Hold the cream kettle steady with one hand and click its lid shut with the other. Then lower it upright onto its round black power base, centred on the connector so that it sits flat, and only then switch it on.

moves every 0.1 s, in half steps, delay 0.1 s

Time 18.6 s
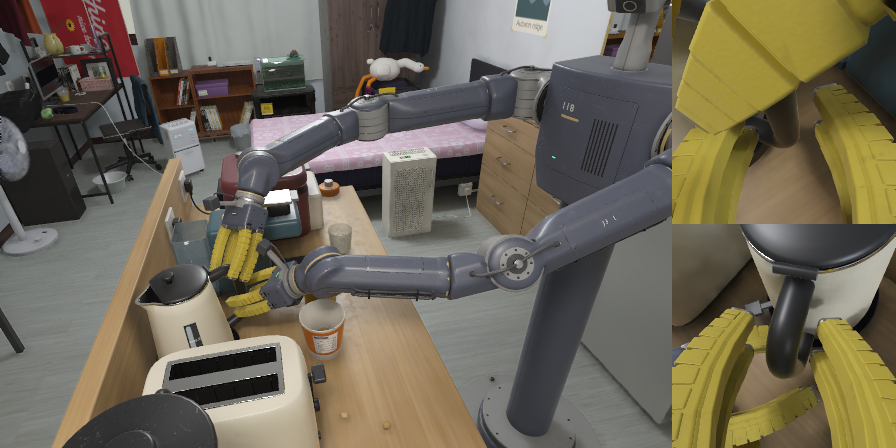C531 R436635426473574438427525563047e517583519 L439654430416547528531498595047e575621409

R509476520 L528482490e527540462
R512464529 L550470482
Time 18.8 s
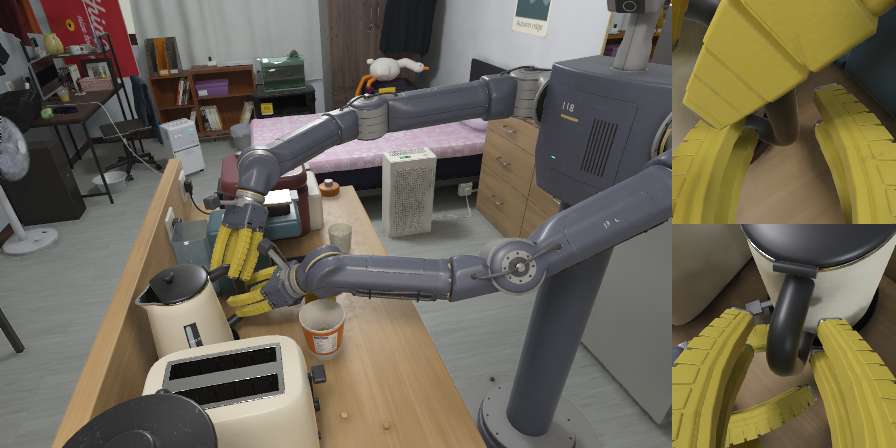C531 R437633428473574439427525563047e516582523 L442652429416547528531499595047e577625405

R515462529 L563460479
R511476519 L571452475
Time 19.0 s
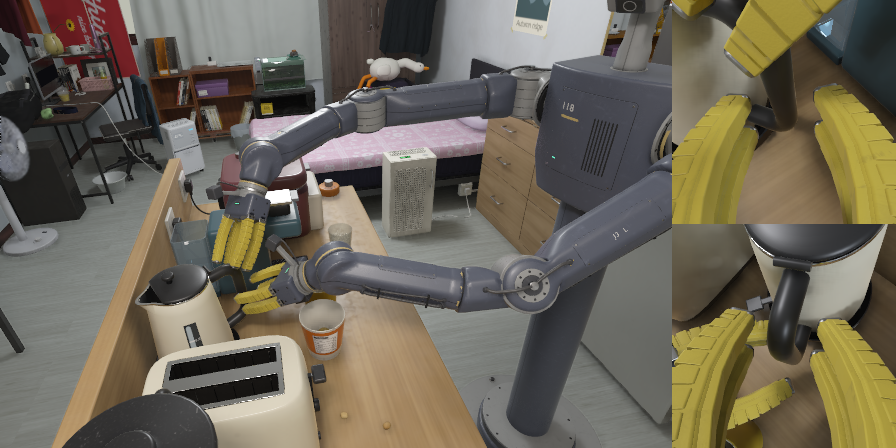C531 R438630430473574439427525563047e516580525 L446649428416547528531499595047e580628402

R503488509 L577444473
R501498503 L577438473
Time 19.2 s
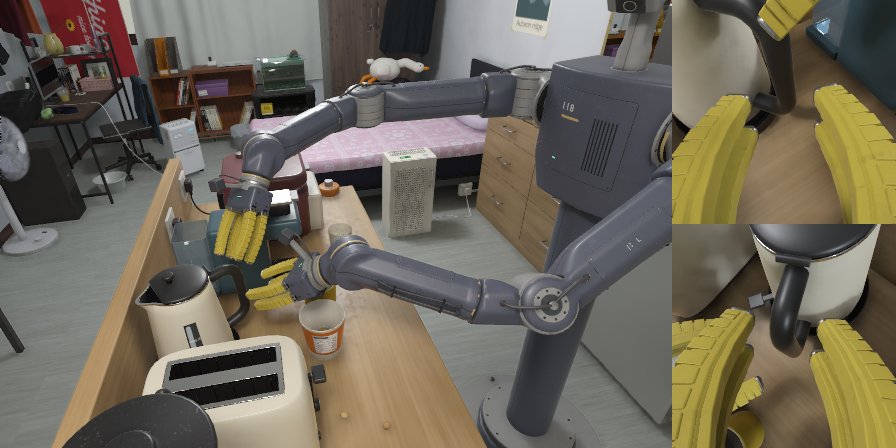C531 R439628432473574439426525563047e515578530 L454644425416547528531499595047e585633393

L578438472
L578438474
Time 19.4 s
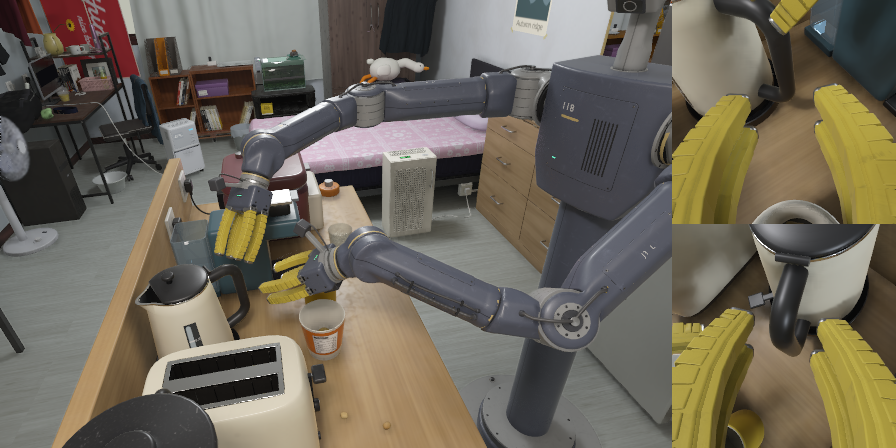C531 R439628432473574438426525563047e515578530 L462638422416546527530499595047e590635385

L579438473
L577438473
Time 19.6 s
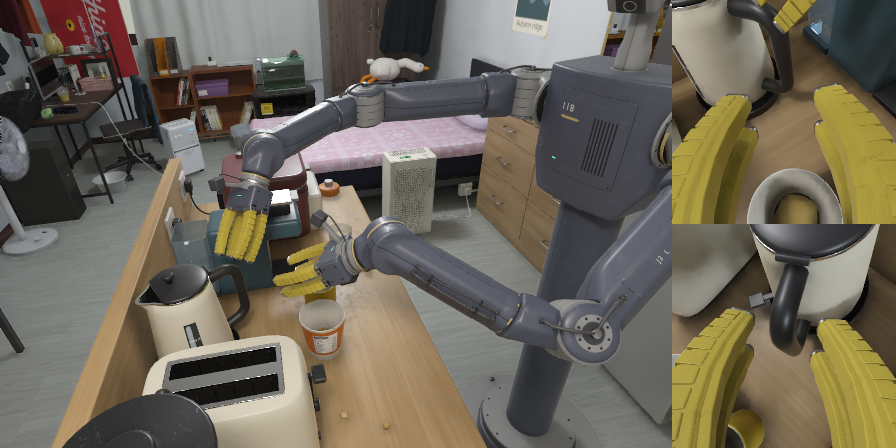C531 R439628432473574438426525563047e515578530 L473629419416546527530499595047e597635375

L577436473
L577438473
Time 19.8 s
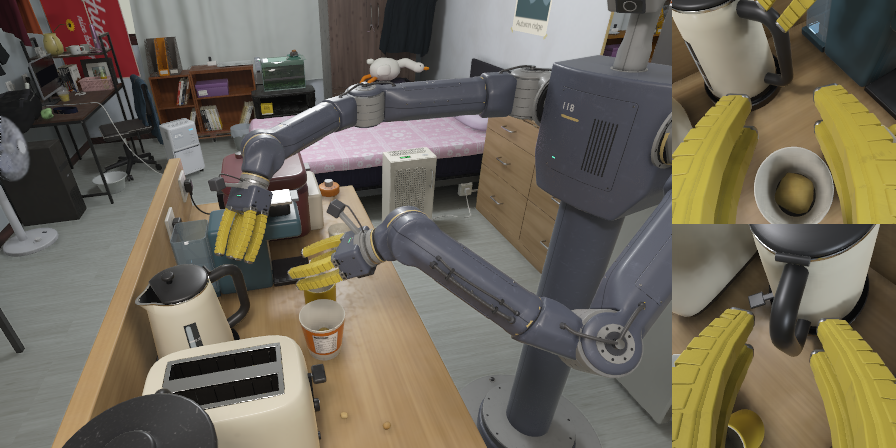C531 R439628432473574438426525563047e515578530 L479625417416546528530499595047e599635371

L574440474
L563448476
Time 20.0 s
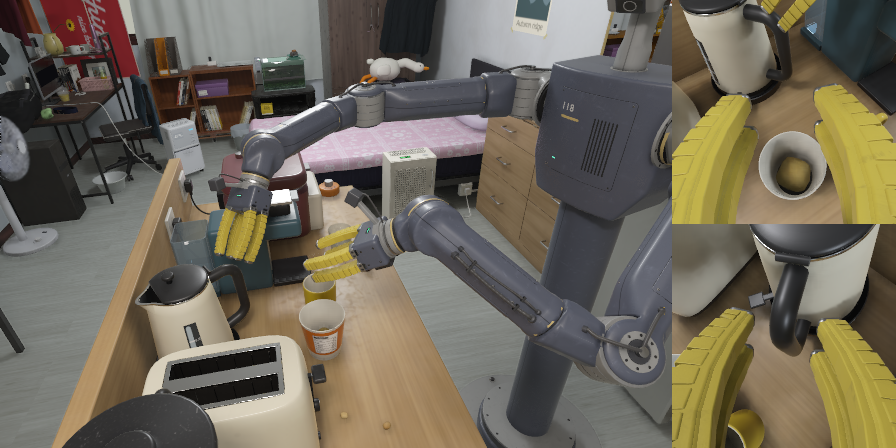C531 R439628432473574438426525563047e515578530 L489617413416546528530499595047e605632362

L546460484
L528476490
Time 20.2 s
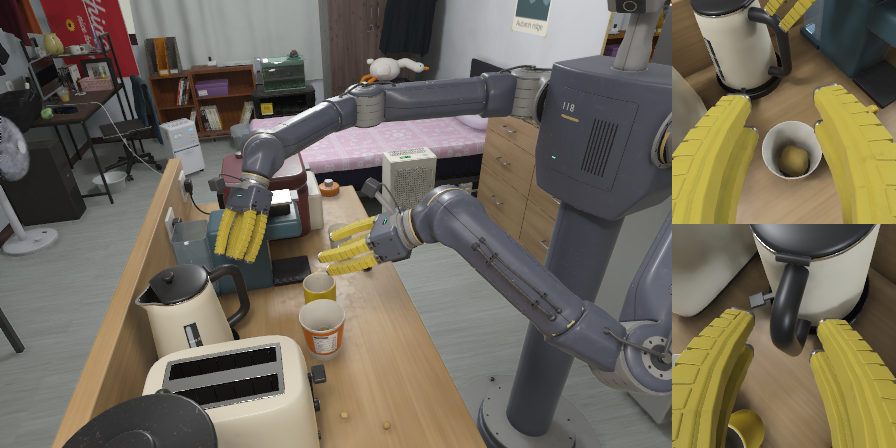C531 R439628432473574438426525563047e515578530 L494612411416546528531499595047e608630358

hold
hold
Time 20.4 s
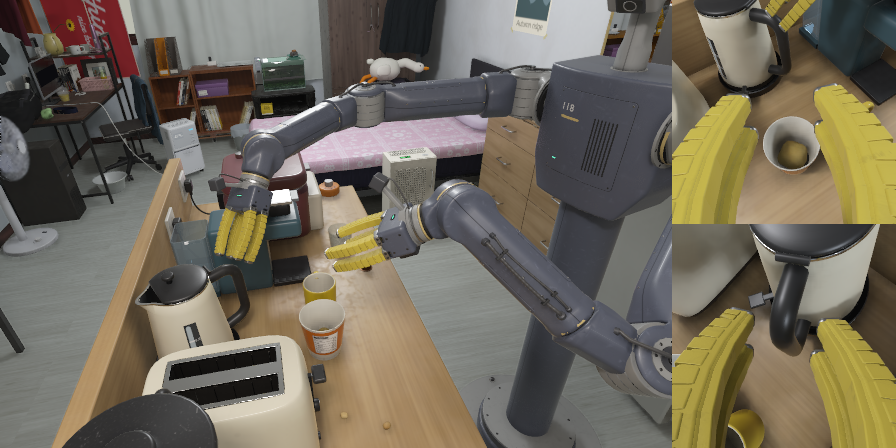C531 R439628432473574438426525563047e515578530 L496611411416547528531499595047e608629357

hold
hold
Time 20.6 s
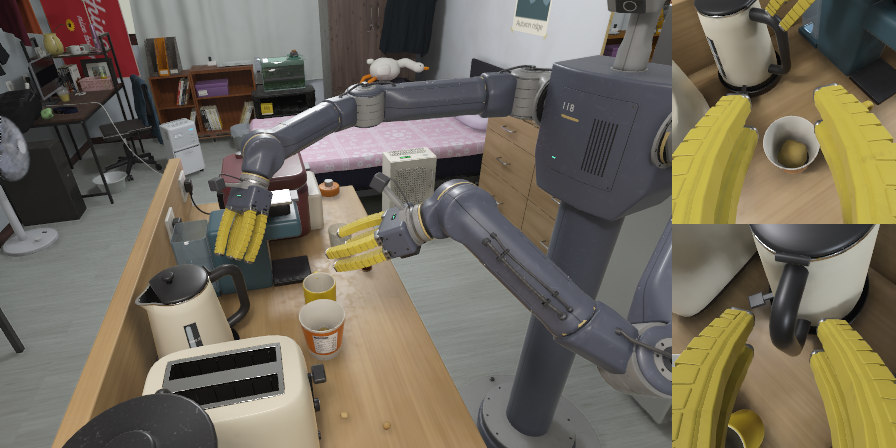C531 R439628432473574439427525563047e515578530 L496611411416547528531498595047e608629357

R514482493501502506460
R527466484500504514460
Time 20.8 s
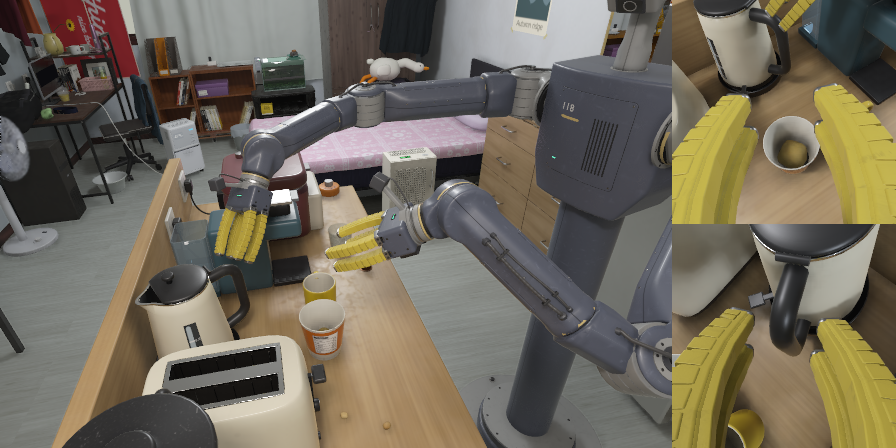C531 R440627432472574439427524563047e515577531 L496611411416547528531498595047e608629357

R539464468500506522460
R539480454500508526500
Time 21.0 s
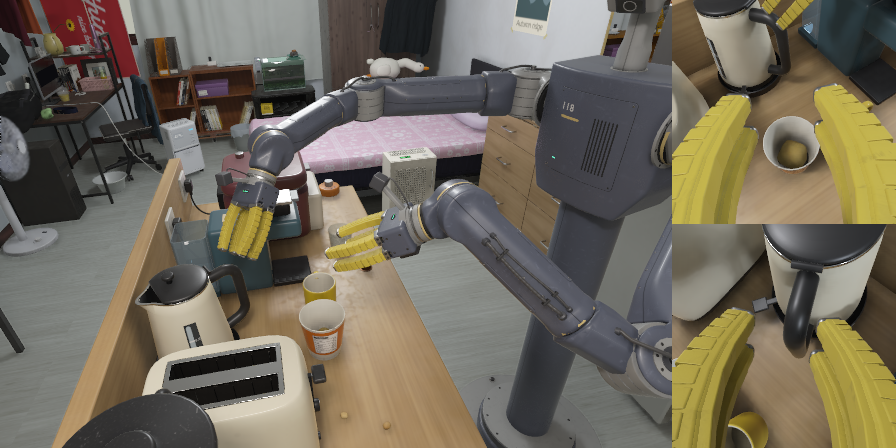C531 R442623430467572439426520565043e515574533 L496611411416547528531498595047e608629357

R526510445501506524463
R510536447501504517500e502504456
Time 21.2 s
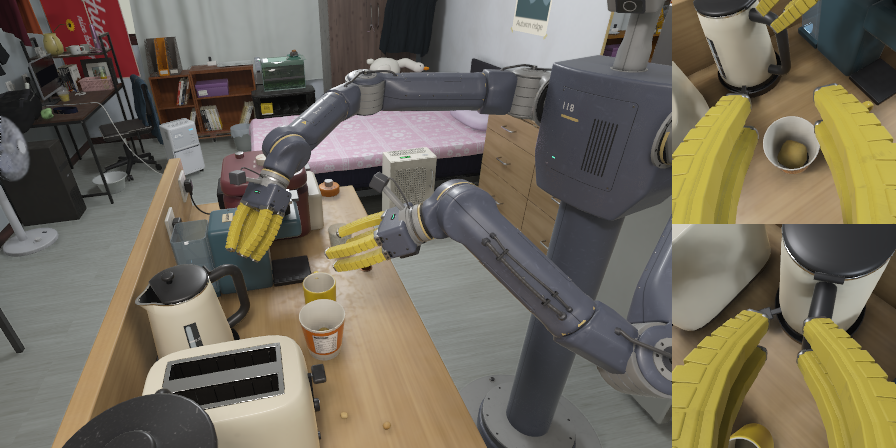C531 R446622424458568440426513566018e515570534 L496611411416547528531498595047e608629357

R497556453501504510500
R490560456500504507500
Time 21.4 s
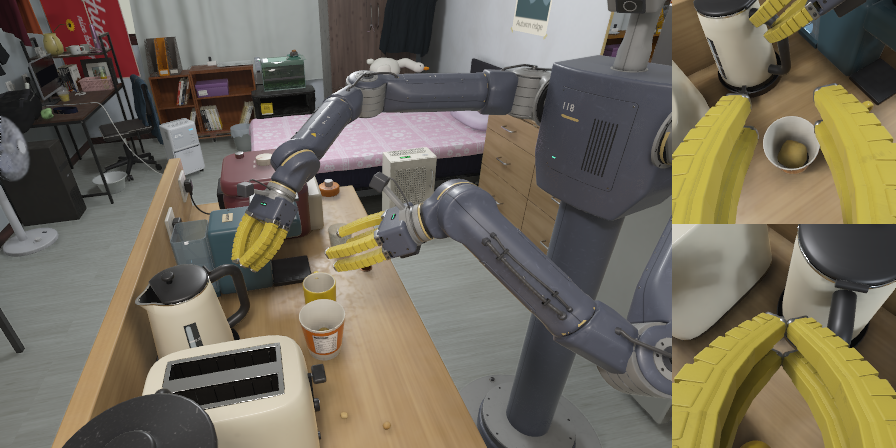C531 R447628418453566441427508568000e516572527 L496611411416547528531498595047e608629357

R488562459500502507500
R487562461500502507500
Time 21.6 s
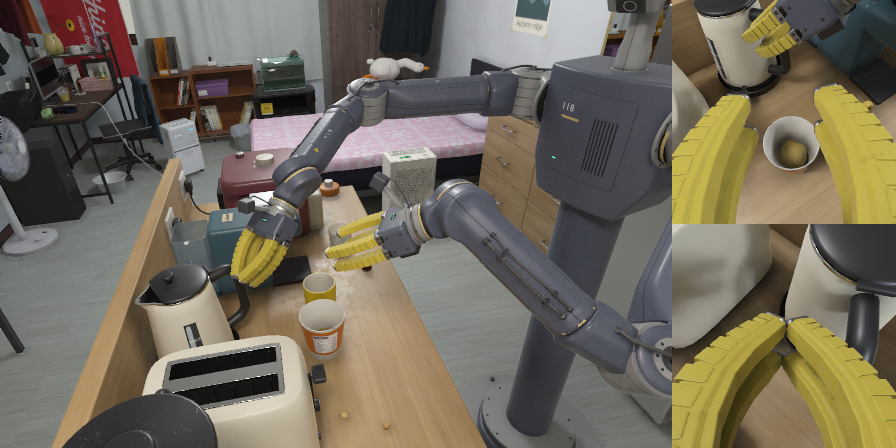C531 R446635414451565442427506568000e516577521 L496611411416547528531499595047e608629357

R490562460498502506500
R488560459498502506500
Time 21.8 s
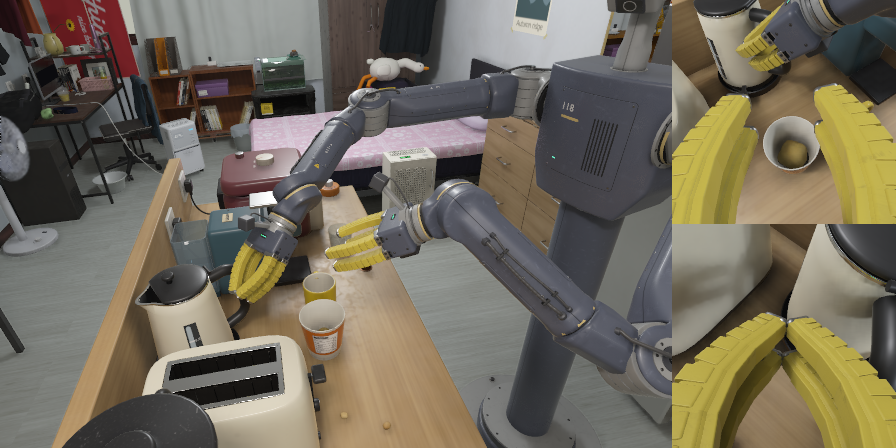C531 R445640411450564442428505569000e517579518 L496611411416547528531499595047e608629357

R488562459500502507500
R488562459500502507500
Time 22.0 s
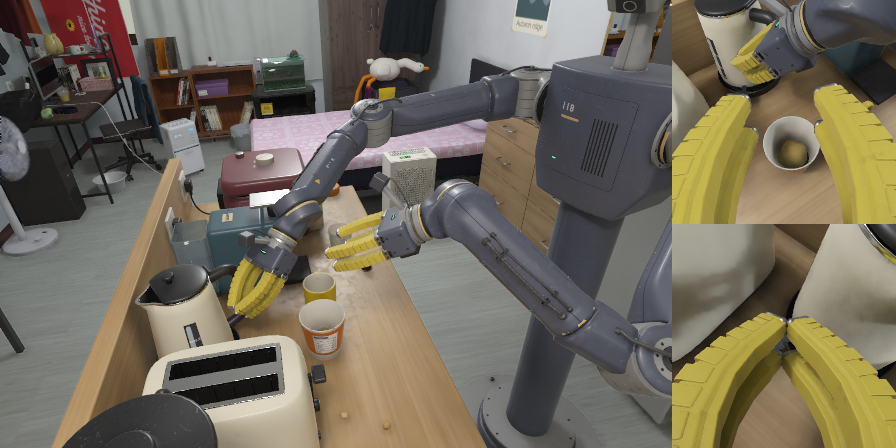C531 R443648405448563442428504569000e519587509 L496611411416547528531499595047e608629357

R487562461500504507500
R488558464500504507500
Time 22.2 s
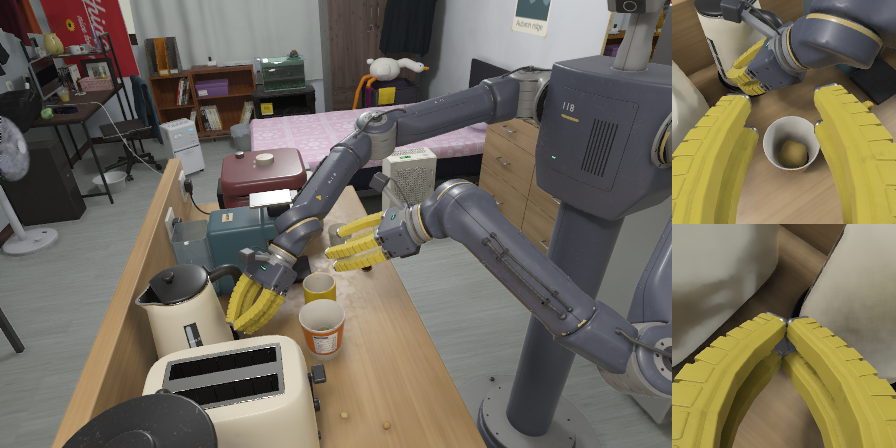C531 R443653402447562442428503569000e520590506 L496611411416547528531499595047e608629357

R490554472500502507500
R490548482
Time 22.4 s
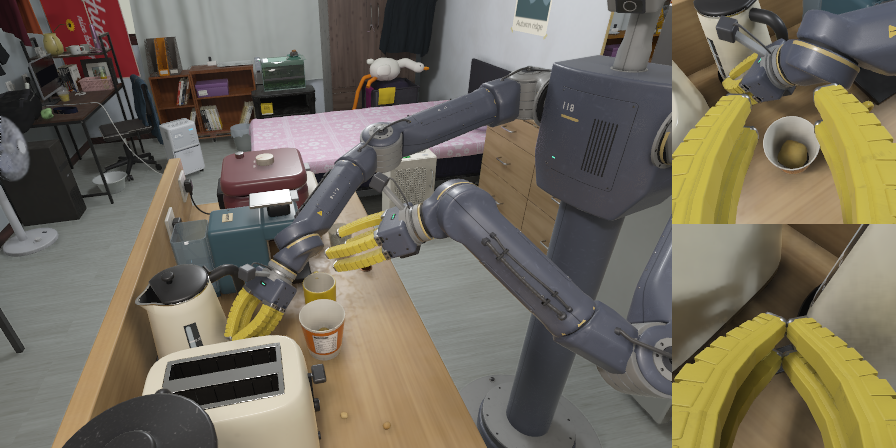C531 R441660398444560443429500570000e525599496 L496611411416547528531499595047e608629357

R492538490
R496528495
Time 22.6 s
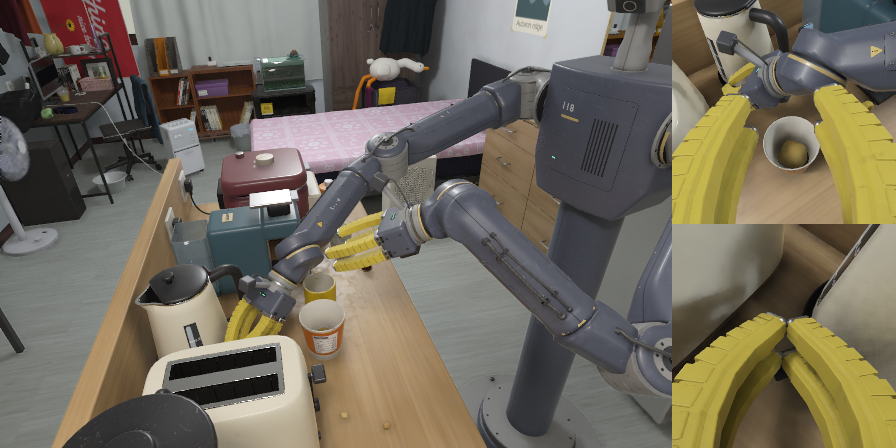C531 R441664397444560443429500570000e528603492 L496611411416547528531499595047e608629357

R497522498
R500518500
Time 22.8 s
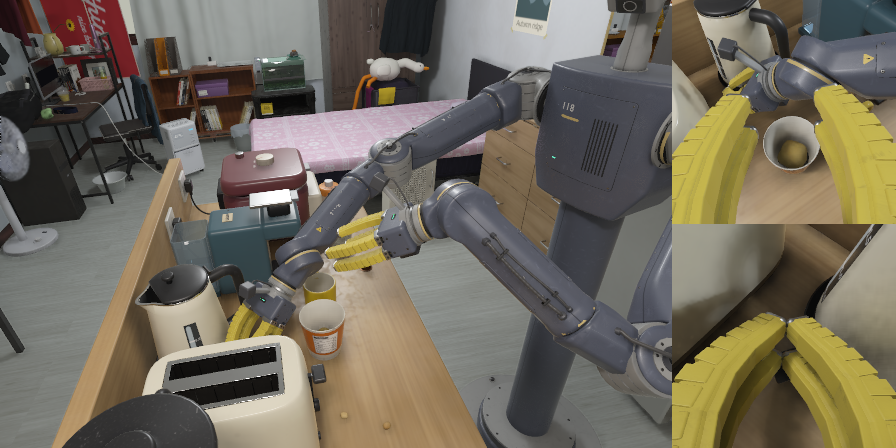C531 R440666396444560443429500570000e529604491 L496611411416547528531499595047e608629357

R500500500
R501474503
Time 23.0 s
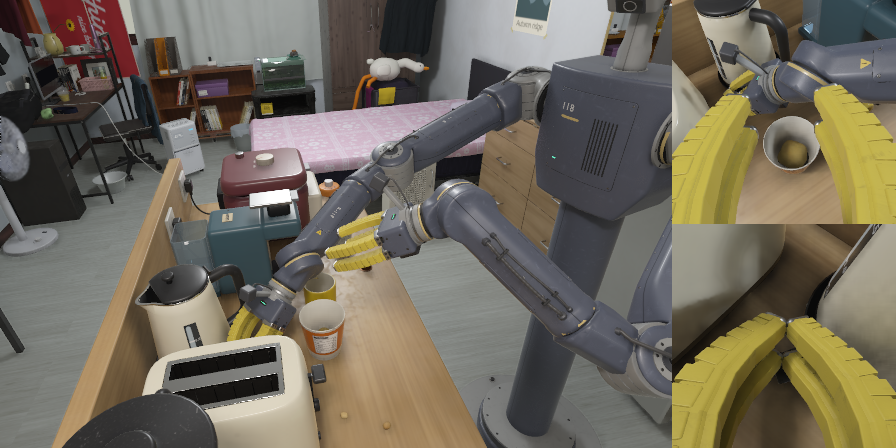C531 R440667396444560443429500570000e529605491 L496611411416547528531498595047e608629357

R506456506
R510450514e468446546
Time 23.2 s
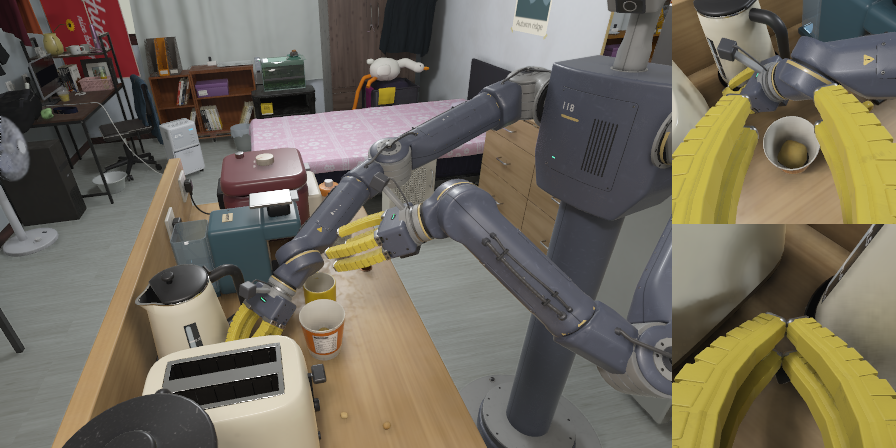C531 R440664397443560443429500570000e528603492 L496611411416547528531498595047e608629357

R516458515
R515470514
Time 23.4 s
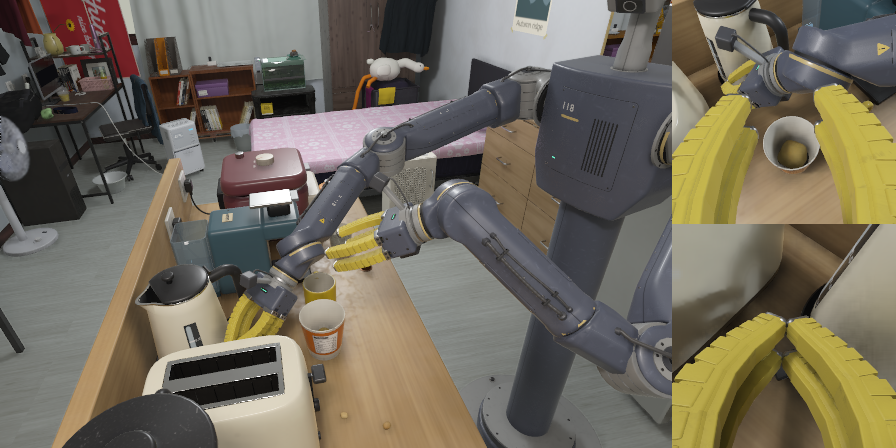C531 R442658398443559443429500571000e524596499 L496611411416547528531498595047e608629357

R509486508
hold
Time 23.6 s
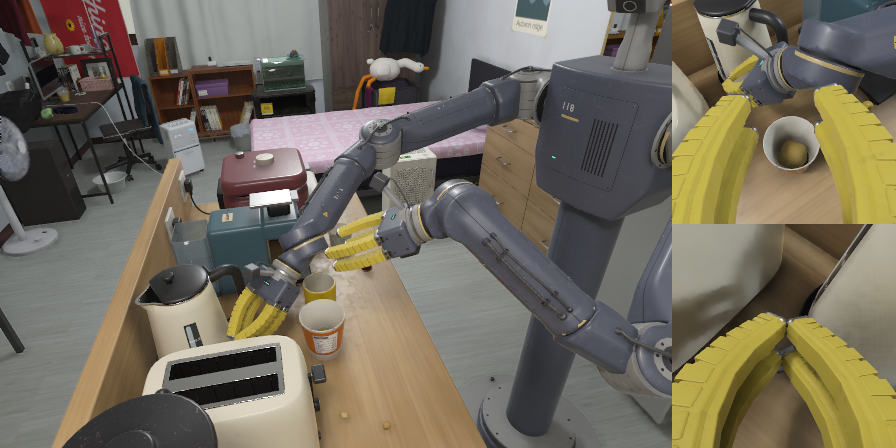C531 R443656399443560443429500571000e523594500 L496611411416547528531498595047e608629357

R503500499
hold
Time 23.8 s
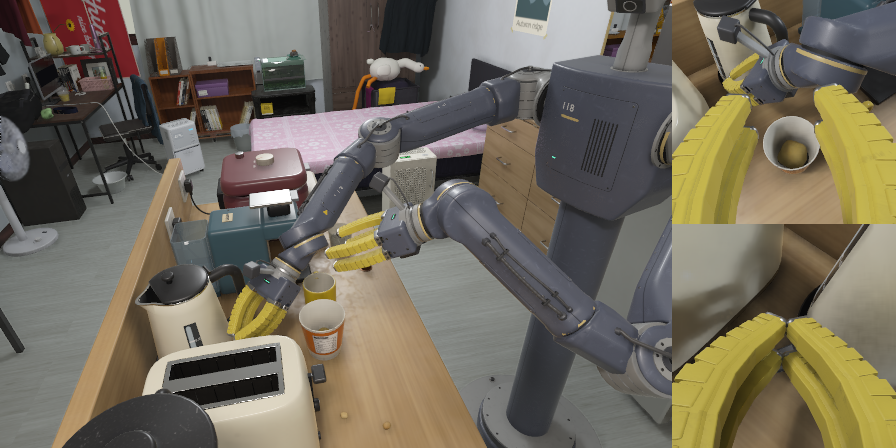C531 R443656399443560443429500570000e522594501 L496611411416547528531498595047e608629357

hold
R507484507500500500540
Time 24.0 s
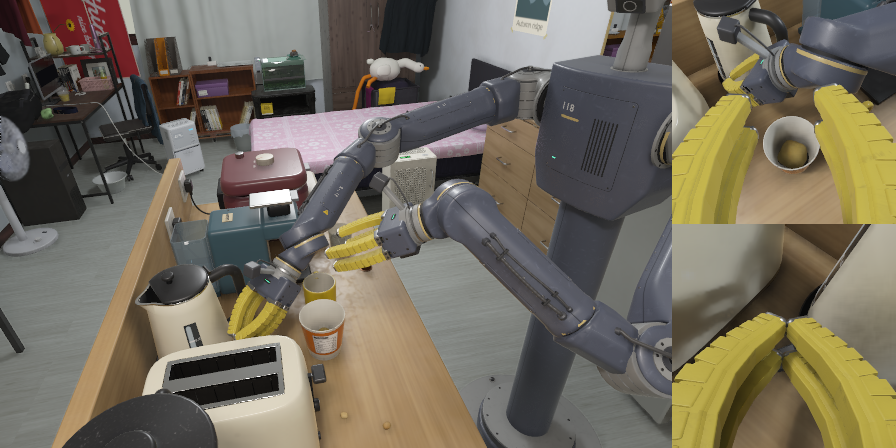C531 R443656399443560443429500570000e522594501 L496611411416547528531498595047e608629357

R516468515500500500540
R523452524500500500540
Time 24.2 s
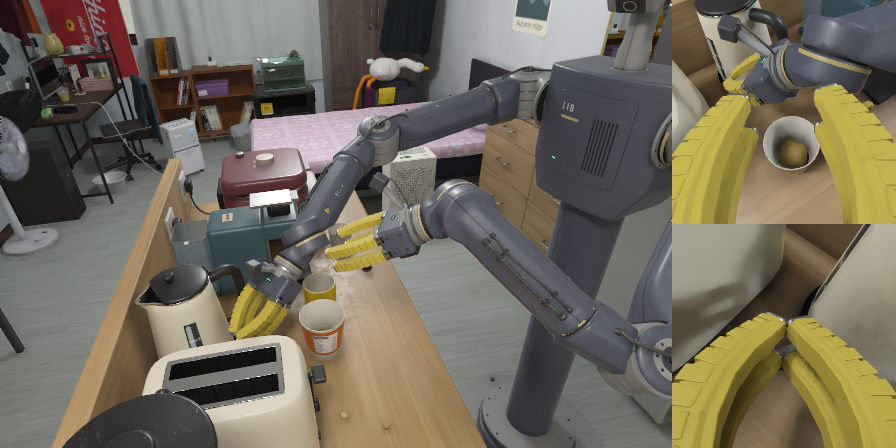C531 R444654400443560443429500570000e522593503 L496611411416547528531498595047e608629357

R528448527500500500540
R532440532500500500540
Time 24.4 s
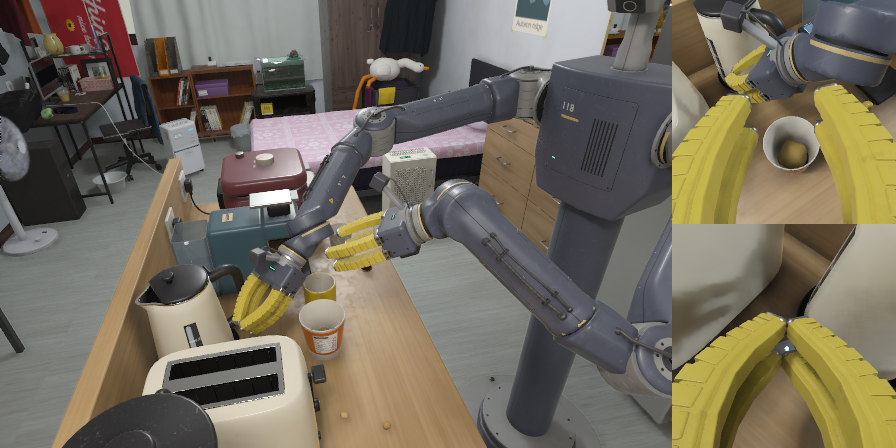C531 R448647404443559443429499571009e518587511 L496611411416547528531498595047e608629357

R537434536500500500537e484442561
R537434536
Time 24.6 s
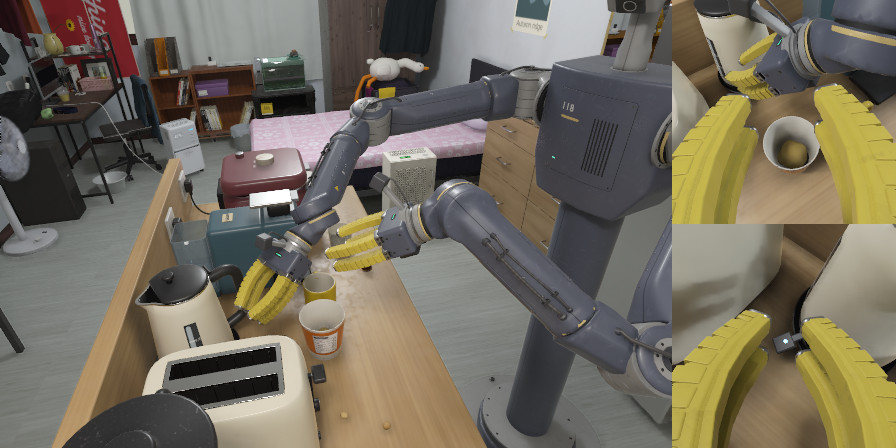C531 R450642407443559443429499571029e518584514 L496611411416547528531498595047e608629357

R533440533
R526454526
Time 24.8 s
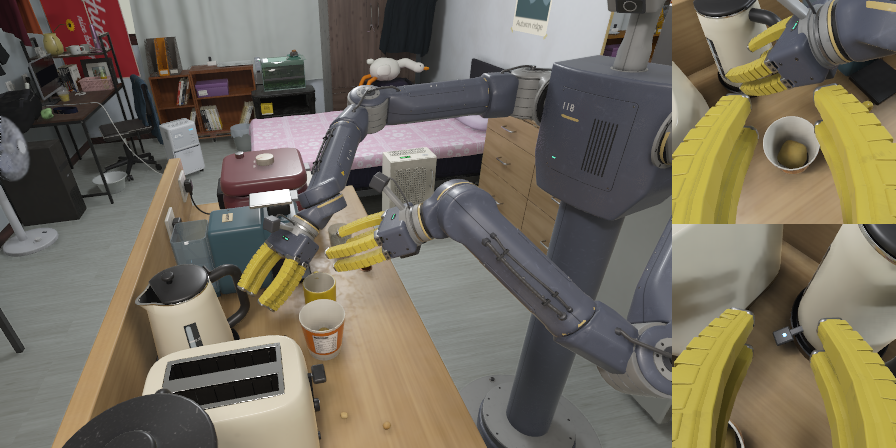C531 R455634411443559443429499571047e516576523 L496611411416547528531498595047e608629357

R519468519
R509484508
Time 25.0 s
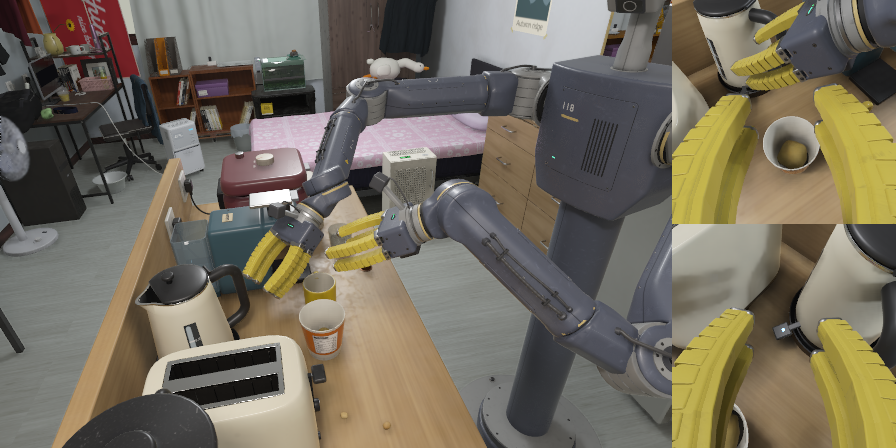C531 R457630413443559443429499571047e515573527 L496611411416547528531498595047e608629357

hold
hold
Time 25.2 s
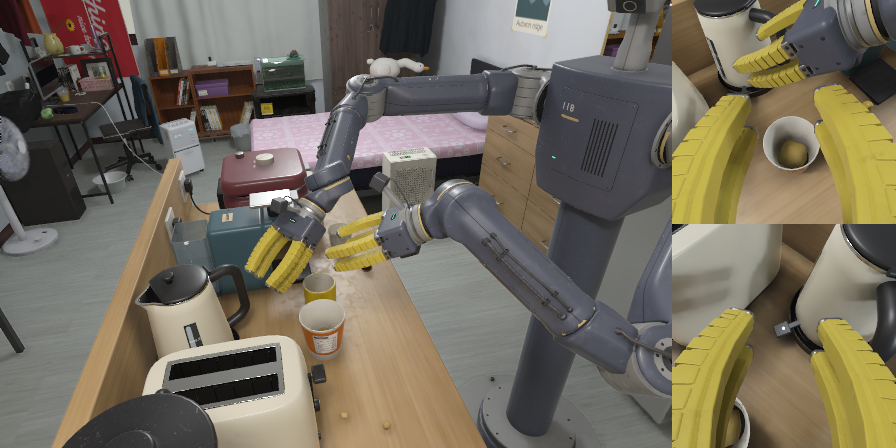C531 R457630414443559443429499571047e515573527 L496611411416547528531498595047e608629357

hold
hold
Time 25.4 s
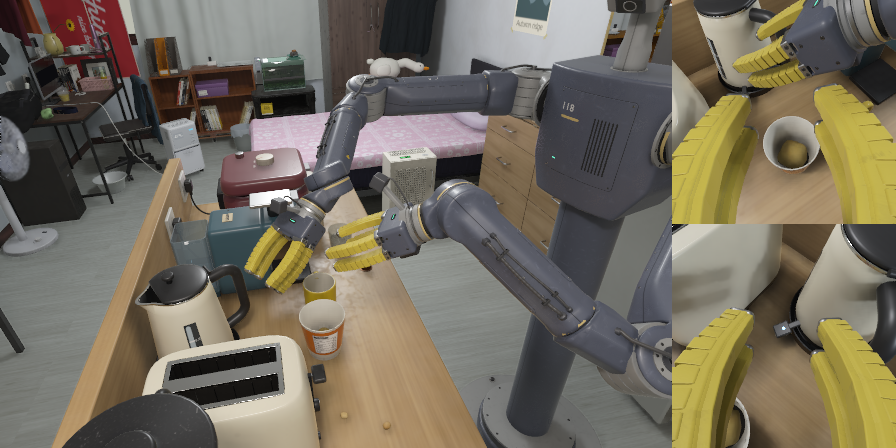C531 R457630414443559443429499571047e515573527 L496611411416547528531498595047e608629357

hold
hold
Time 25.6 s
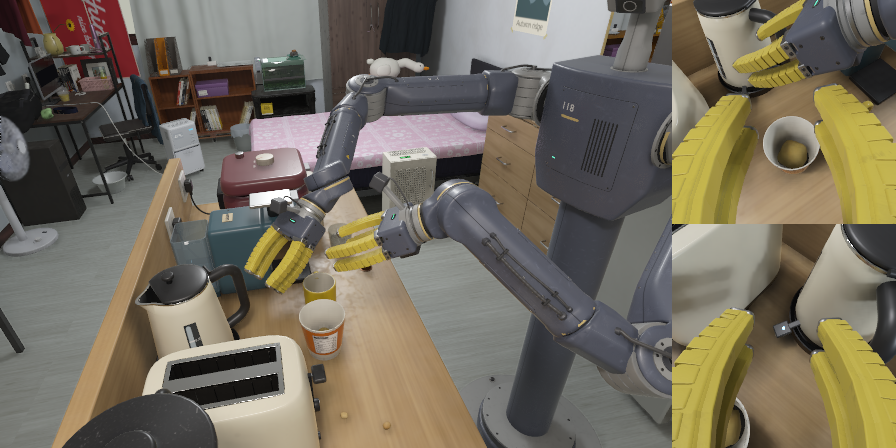C531 R457630414443559443429499571047e515573527 L496611411416547528531498595047e608629357

hold
hold
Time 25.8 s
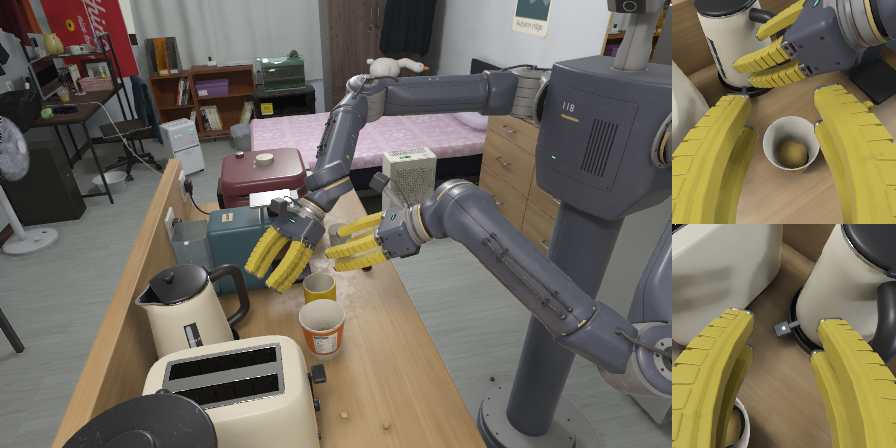C531 R457630414443559443429499571047e515573527 L496611411416547528531498595047e608629357

hold
hold
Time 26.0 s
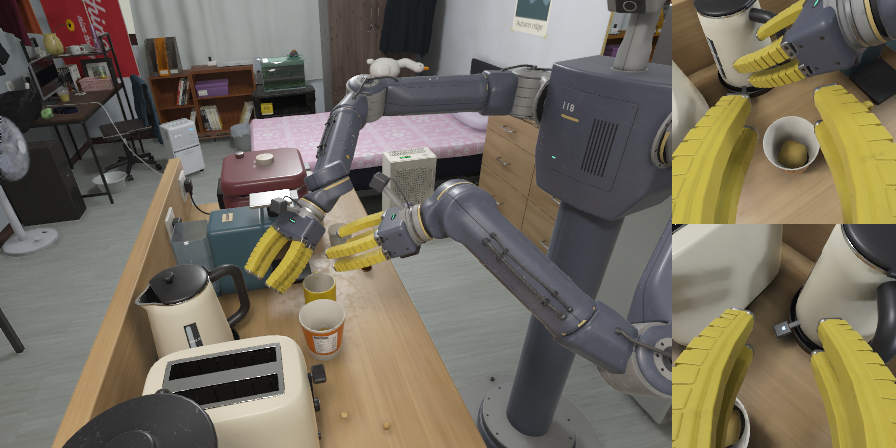C531 R457630414443559443429499571047e515573527 L496611411416547528531498595047e608629357

done
